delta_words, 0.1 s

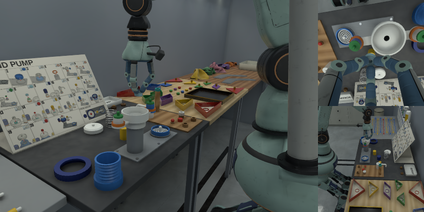R -62 177 706, 0 100 1, -94 1 -33, 11, tips 0 -14 146, 11 7 145, -12 6 146. Base. Camera 376, 1 31 95, 100 -4 0

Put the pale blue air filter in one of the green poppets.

R left 20 up 16 near 52 ccw 5 close 11t500507497i492495495m509495495 B500500500
